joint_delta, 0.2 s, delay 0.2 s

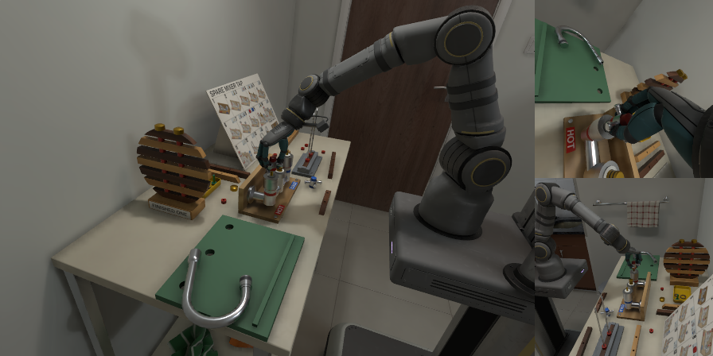R joints -18 18 -28 109 57 43 -88, 505 35 148, 0 -1 -100, 74 67 0, 15, tips 13 23 104, 20 50 105, 6 52 105. Torso joints 574. Base. Camera 303 693 493, 27 -83 -49, -94 -34 6

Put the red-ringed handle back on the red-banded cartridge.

R504507505505512493487485t502524492i498490496m499488495 B500500500
